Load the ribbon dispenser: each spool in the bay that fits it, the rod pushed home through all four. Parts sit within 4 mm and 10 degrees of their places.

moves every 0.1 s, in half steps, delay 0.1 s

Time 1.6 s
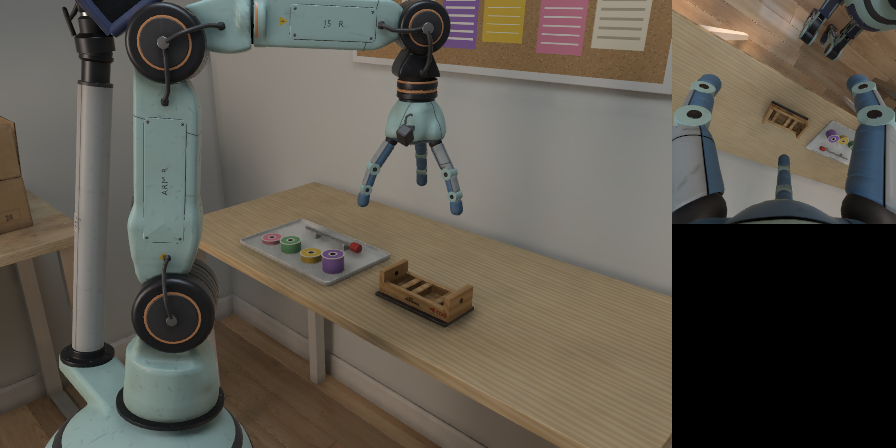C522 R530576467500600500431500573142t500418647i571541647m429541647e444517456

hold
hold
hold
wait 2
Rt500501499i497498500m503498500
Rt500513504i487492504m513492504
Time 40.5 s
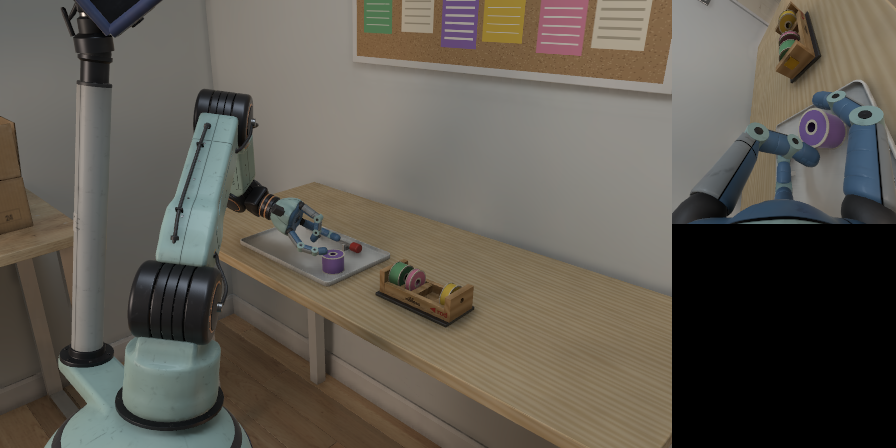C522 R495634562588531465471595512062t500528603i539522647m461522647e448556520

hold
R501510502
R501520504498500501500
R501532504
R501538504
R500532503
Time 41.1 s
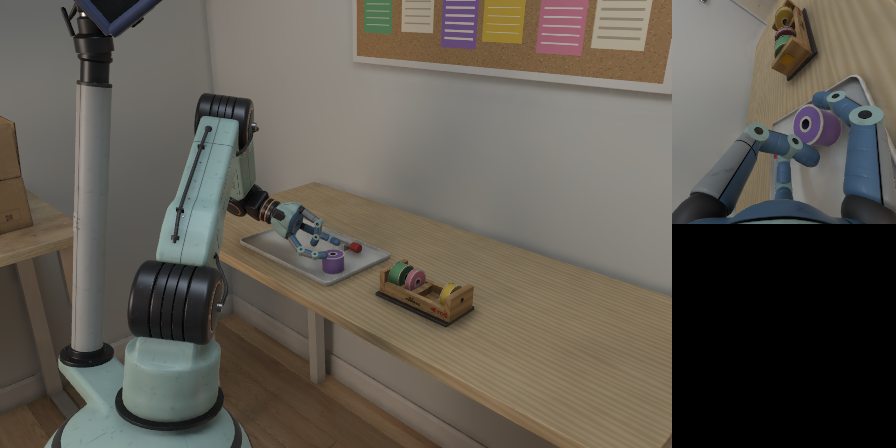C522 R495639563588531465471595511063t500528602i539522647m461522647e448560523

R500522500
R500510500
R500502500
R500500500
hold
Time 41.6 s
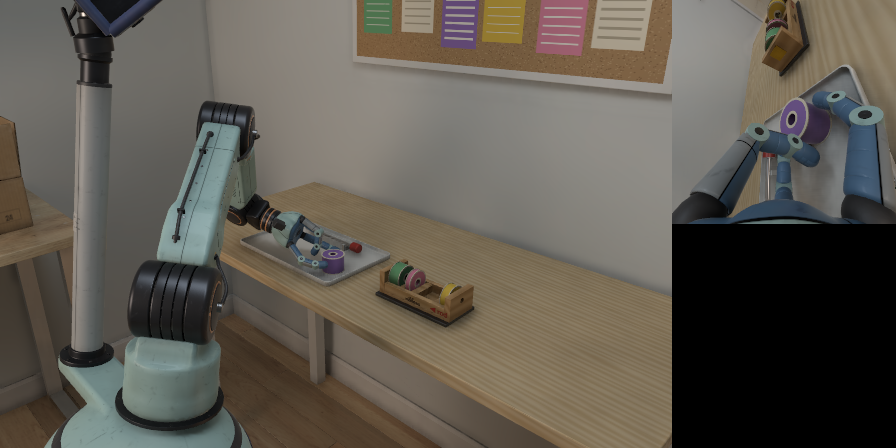C522 R495643563588531465471595511063t500528602i539522647m461522647e448562524

Ri490495500m509495500
Ri486492500m514493500
Ri486492500m514493500
Ri485493499m514493499
Ri484494497m516493497
Ri484496497m516495497
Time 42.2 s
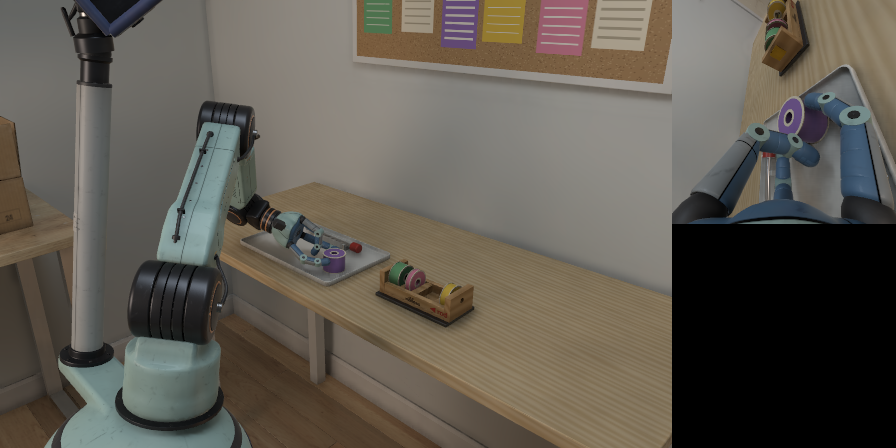C522 R495643563588531465471595511051t500528602i532515649m467516649e448562524

Rm516497497
Rm516498497
hold
hold
hold
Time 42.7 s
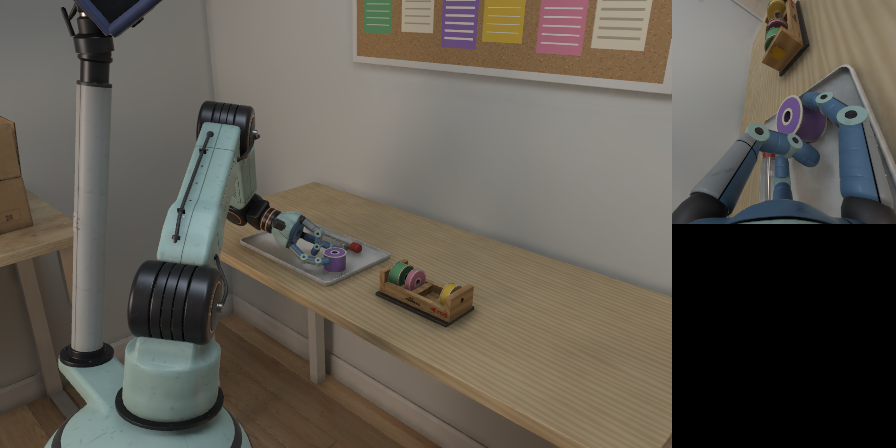C522 R495643563588531465471595511050t500528603i532514649m468514649e448562524

R502490499501500502500
R507476495502502503500
R519458485508502511500
R532444473515502519500
R550438456524504527500
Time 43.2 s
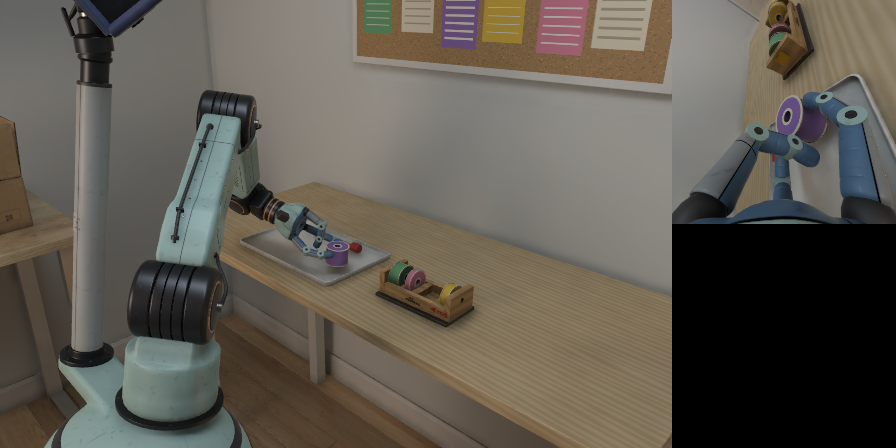C522 R499635560585540466463591517050t500528602i532514649m468515649e451552517

R562440445531506537500
R570450439532506543500
R575462436532508546500
R576470435532510546500
R575476436532510546500
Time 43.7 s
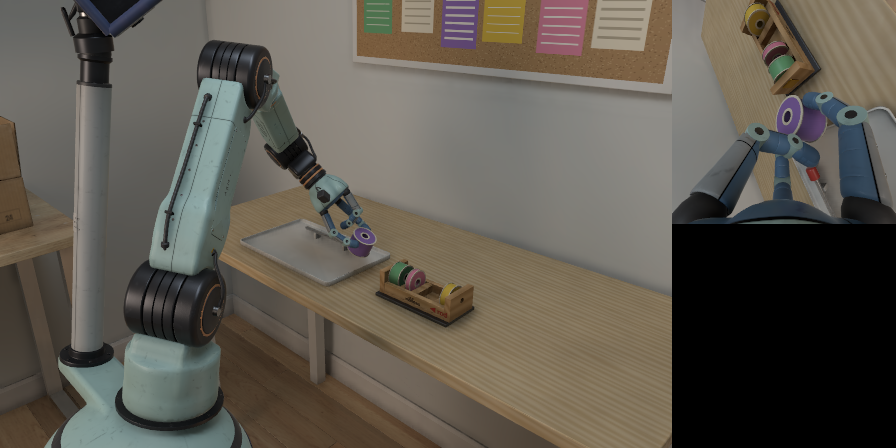C522 R517624544560577479435562544050t500528602i532514649m468515649e461530486

R575480436532510546500
R576486435529512545500
R579490435528514547500
R577496436528514547500
R576506435526512548500
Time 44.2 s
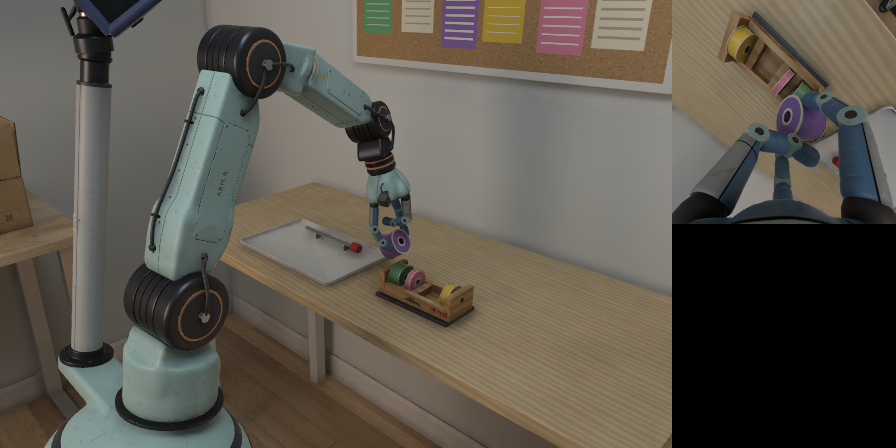C522 R535622529524597497424520562050t500528602i532514649m468515649e466525473

R576514437526512548500
R567522446523510543500
R554528455517508535500
R536526468512506524500
R521522481508504514500
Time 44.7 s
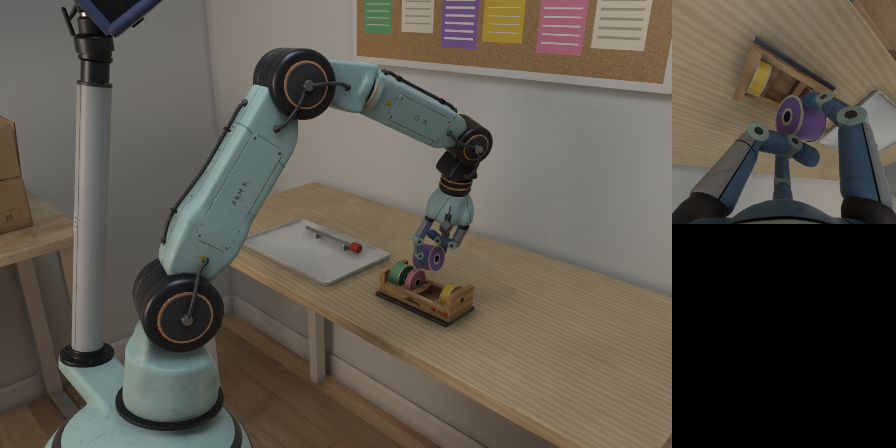C522 R552627515486598516431479569050t500528602i532514649m468514649e485533471

R509512492
hold
hold
hold
hold
hold
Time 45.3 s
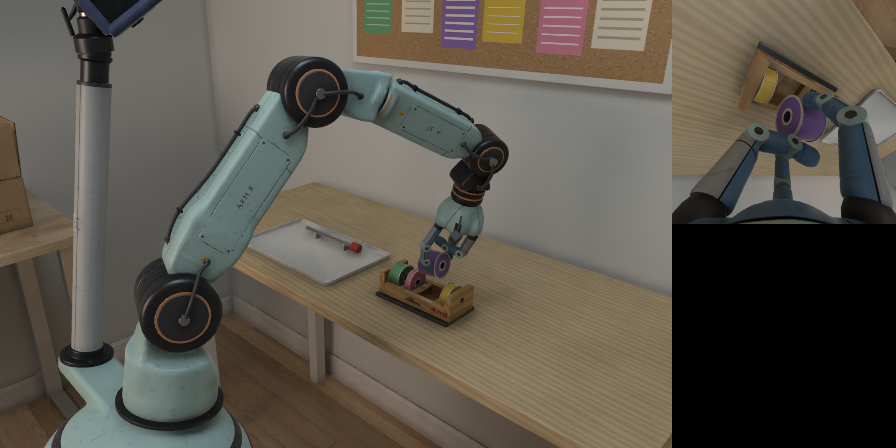C522 R553629513482597518433475569050t500528602i532514649m468515649e490536471

hold
hold
R500506500501500502500
R500514503502500503500
R500526503502500503500
R500534503502500503500
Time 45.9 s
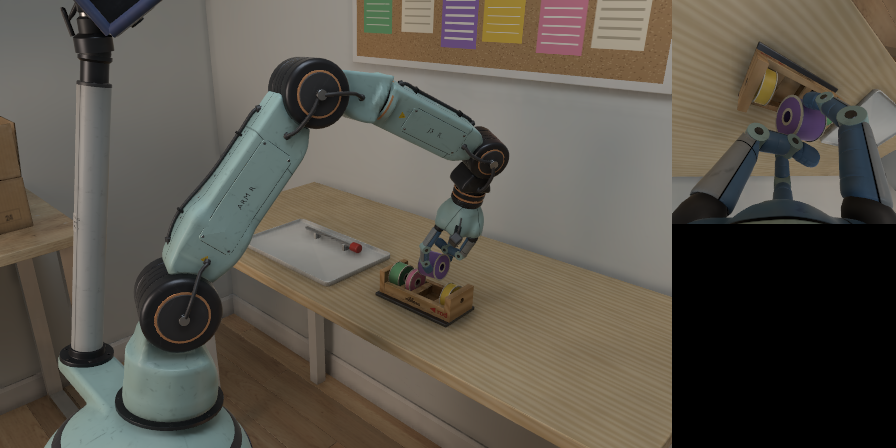C522 R553630513481596519433473569050t500528602i532514649m468515649e491537471

R500538503
R500538500
R500534500
R500532500
R500524500
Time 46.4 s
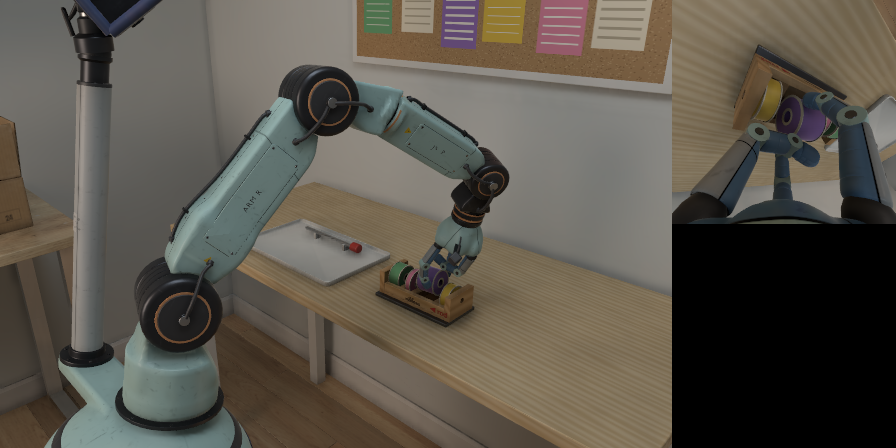C522 R553640514480596520433472569050t500528602i532514649m468515649e494540473

R500516500
hold
hold
hold
hold
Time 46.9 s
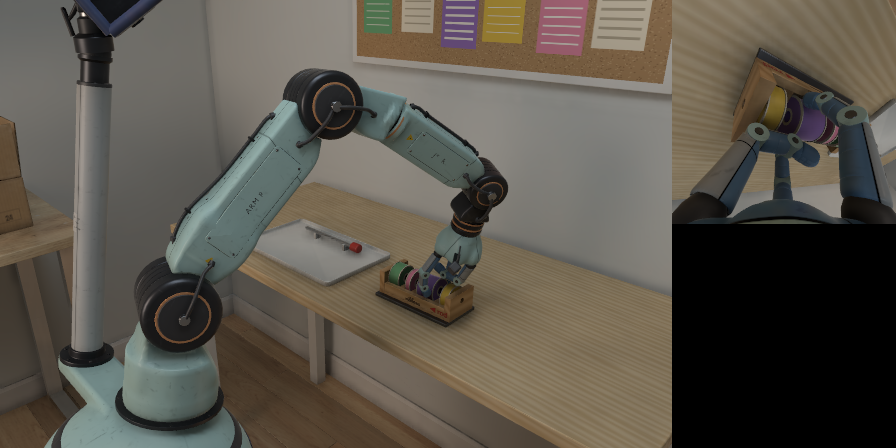C522 R553644514480596520433472569050t500528602i532514649m468515649e495541473

Ri511506500m489506500
Ri515509499m485509499
Ri516509499m484509499
Ri506505499m494505499
Ri497501499m503501499
Ri493499499m507499499
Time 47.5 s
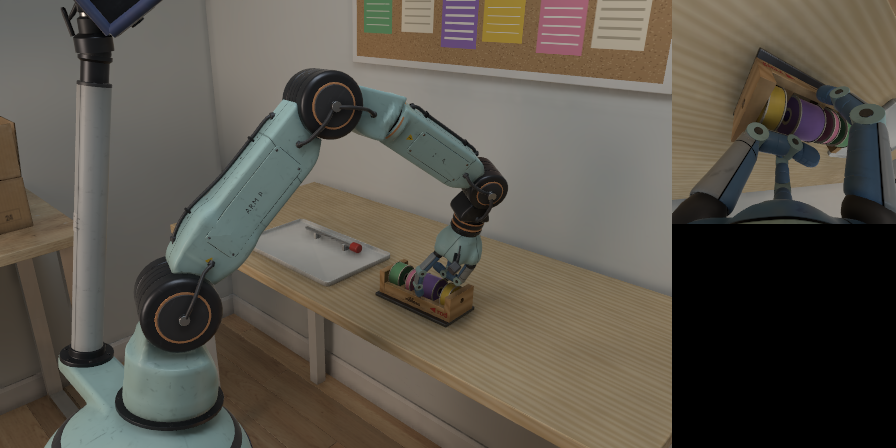C522 R553643514480596520433472569072t500528602i546523648m454523648e495541473

Ri494499499m506499499
hold
hold
hold
R498490501
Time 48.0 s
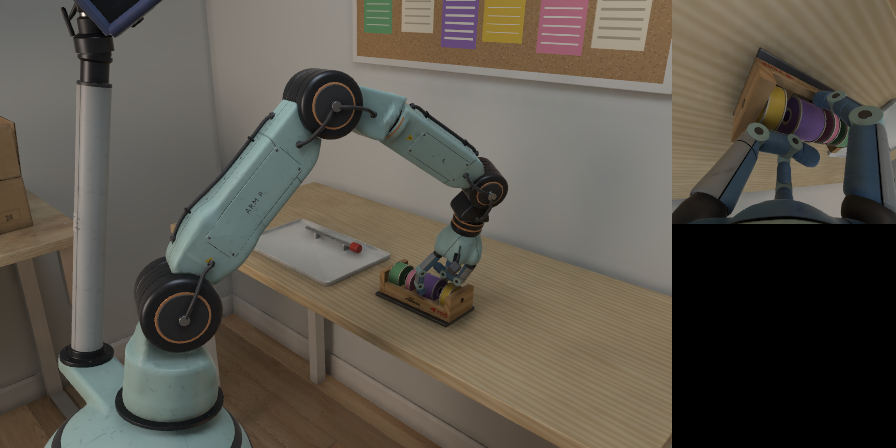C522 R553643514480596520433472569063t500528602i539522647m461523647e495541473

R495478506500502500500
R486464522497504500500
R477456540494508499500
R464460564493514497500
R451468583491518497500
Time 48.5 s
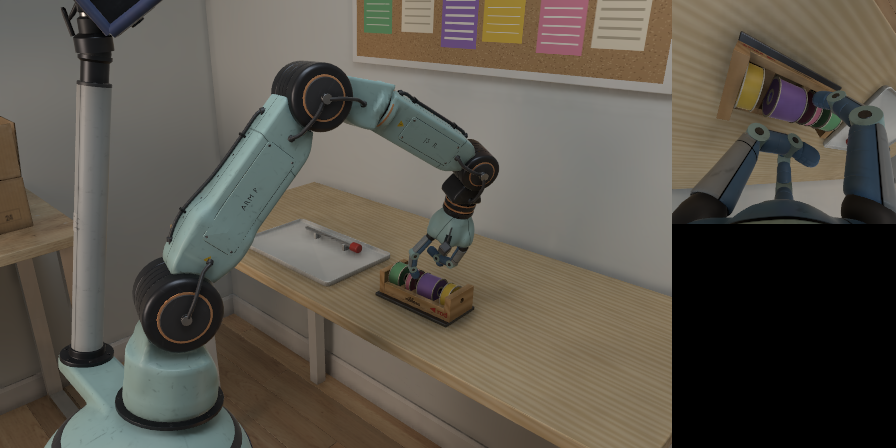C522 R549636520482597518436474573063t500528602i539522647m461523647e491538474

R441480594488520496500
R440488600489520495500
R440496603491522494500
R439500601489522495500
R439502601489522495500
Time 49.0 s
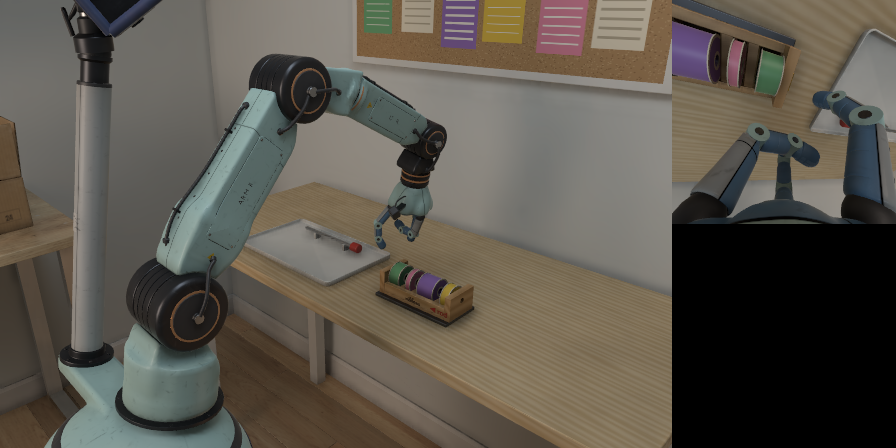C522 R532632549490599510452486587063t500528603i539522647m461523647e482538485

R439502601491522494500
R437506602493524493500
R439508598493522493500
R444510590493520493500
R452510578494518495500
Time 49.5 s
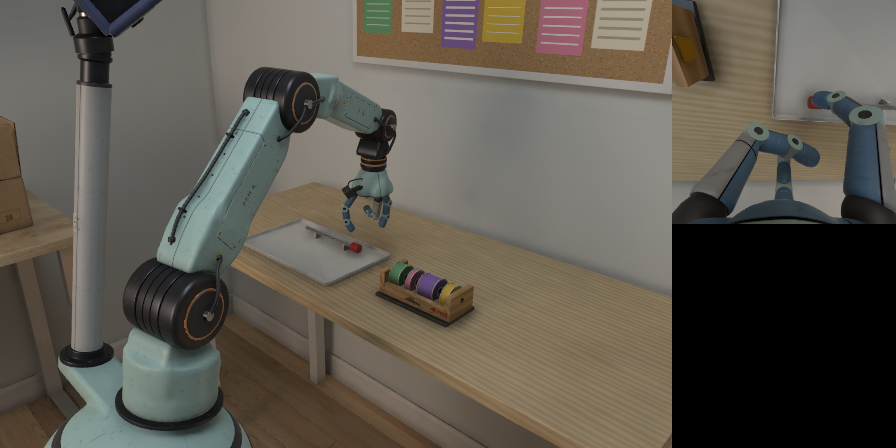C522 R516633575498600502471497596063t500528602i539522647m461523647e477546501

R466510556498512497500
R479508536499508498500
R490504517
hold
R500500500
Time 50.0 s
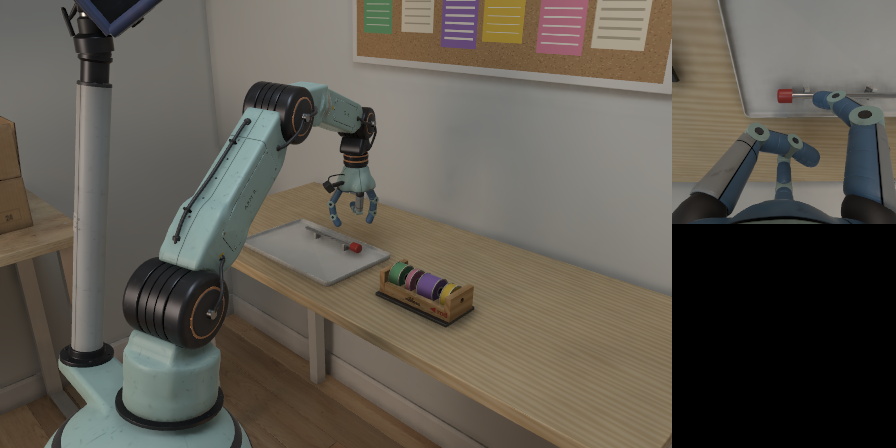C522 R510635584499600500477500597063t500528602i539522647m461523647e475551507

hold
hold
hold
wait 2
R500504500499500498500t500473531i485492499m515491499
R500508500t500451541
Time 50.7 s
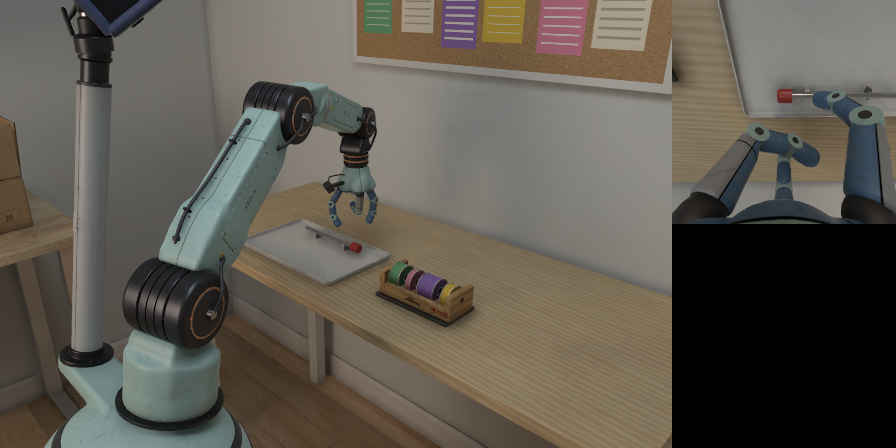C522 R510635584499600500477499597063t500528602i539522647m461523647e475551507

R500514500t500454534
R499518498t500469515m505497500
R499522498i498499500
R500524500t500494502
R500524500t500497501
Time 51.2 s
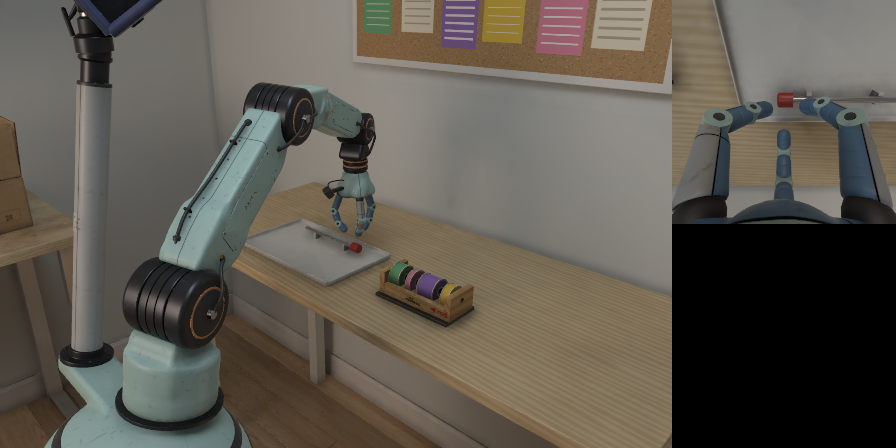C522 R510639583500600500477500597038t500475646i525514646m475514647e475552508

R500524500
R499522498t500499500
R500522500
R500522500
R500522500
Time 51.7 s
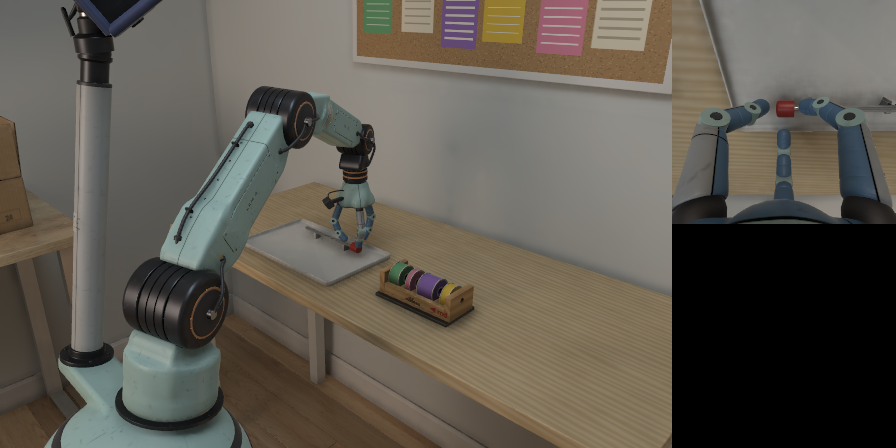C522 R510645583500600500477500597040t500472647i524514646m476514647e476554509

R500520500
R500518500
R500514500
R500510500
hold
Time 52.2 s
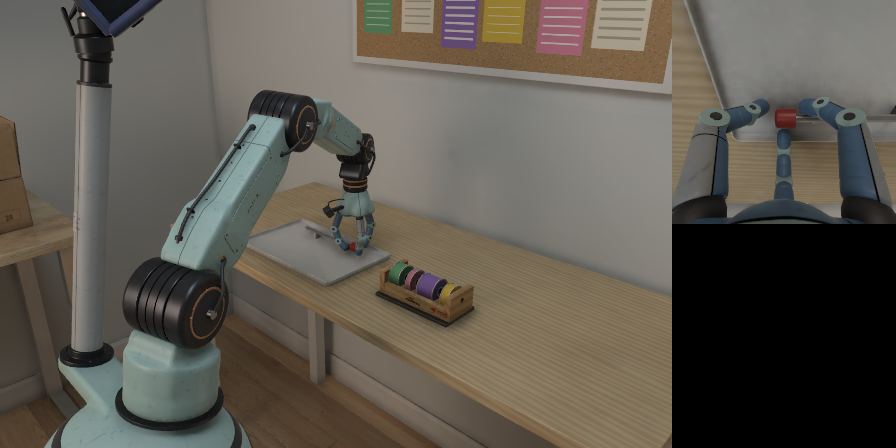C522 R510651583500600500477500597040t500472647i524514646m476514647e477556510

hold
hold
Rt500505500i496498500m505498500
hold
Rt500505500i496498500m505497500
Rt500505500i496498500m505497500
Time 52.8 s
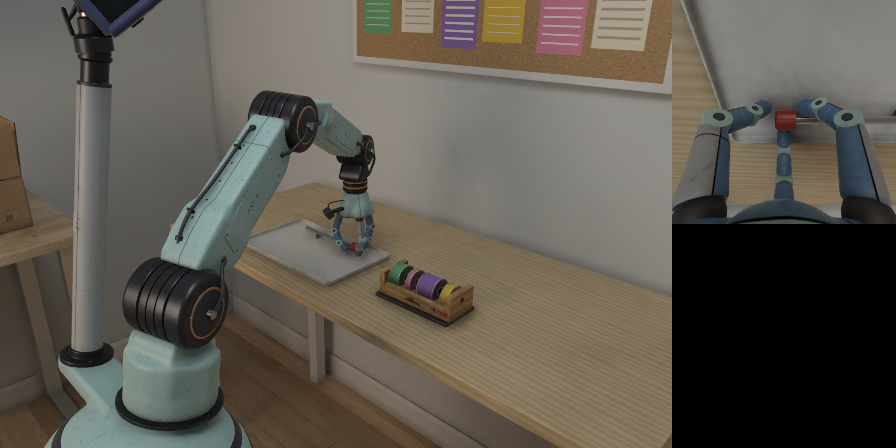C522 R510651583500600500477500597032t500477647i521512646m479512647e477556510

Rt500505500i496498500m504497500
Rt500505500i496498500m505497500
Rt500505498i493496497m507496497
Rt500517491i478487487m522487486
Rt500527483i467480474m534481473
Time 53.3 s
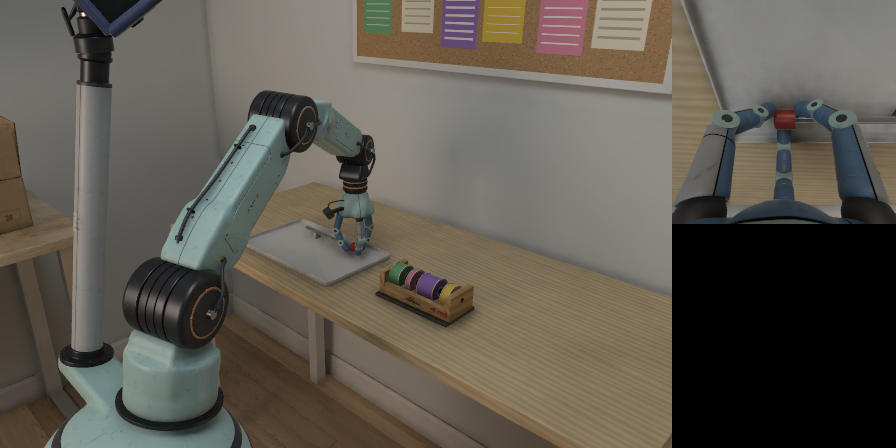C522 R510651583500600500477500597024t500481647i518511647m483510647e477556510

Rt500530480i464479470m536479468
Rt500529481m535479470
hold
hold
R502488499i466478471
R505474494
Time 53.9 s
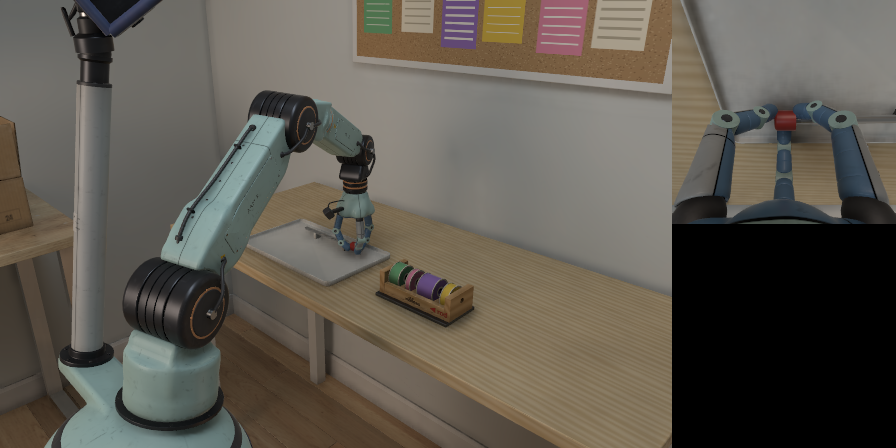C522 R510651583500600500477500597020t500483645i517511645m485509646e477555510

R513452484
R523434470
R539426448
R551430430
R562442418
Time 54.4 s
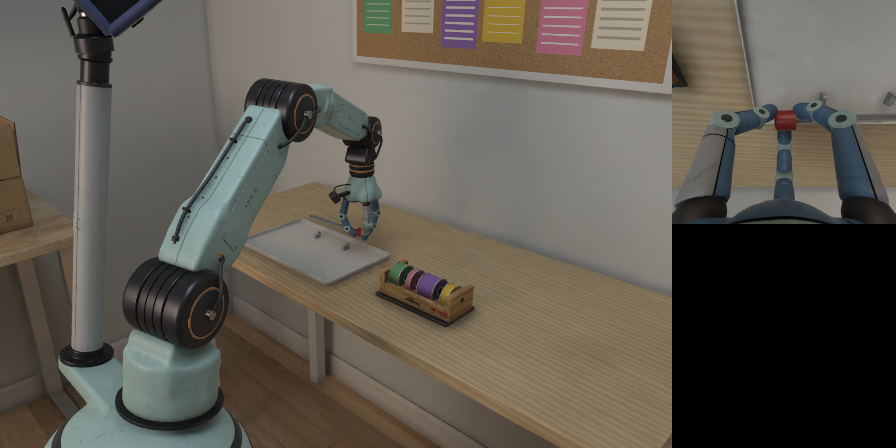C522 R517635575500600500477500597020t500483645i517511645m485509646e477546500

R570454408
R573468403
R575476401500500500500
R575482401
R576486399
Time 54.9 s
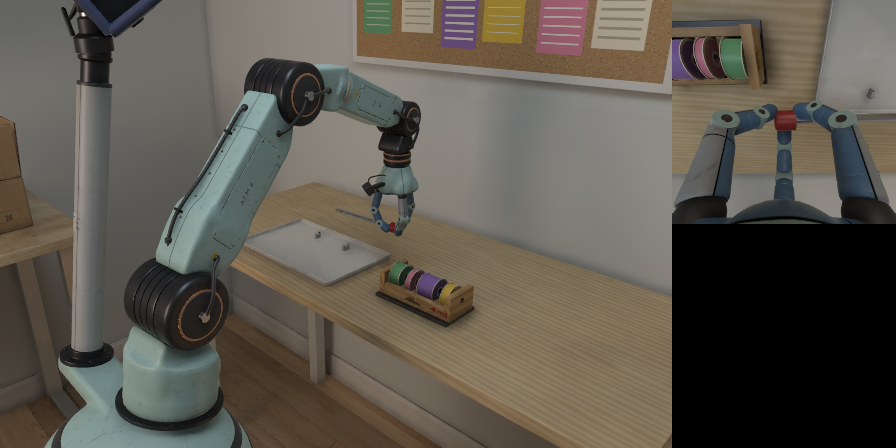C522 R536625549500600501477499597020t500483645i517511645m485509646e481538486

R577492397
R578496399500498500500
R578500399
R576502399
R576504399
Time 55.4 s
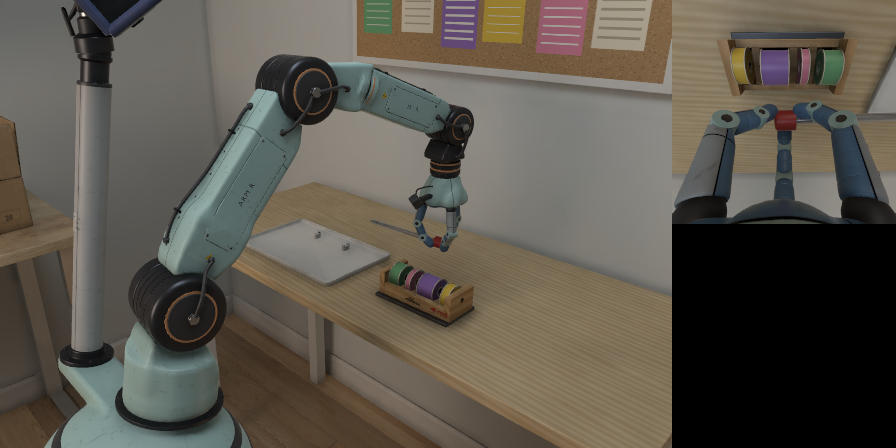C522 R555624525499600502476498597020t500483645i517511645m485509646e486537478

R575508401
R577512397
R577514397500500500500
R576518399
R575524401
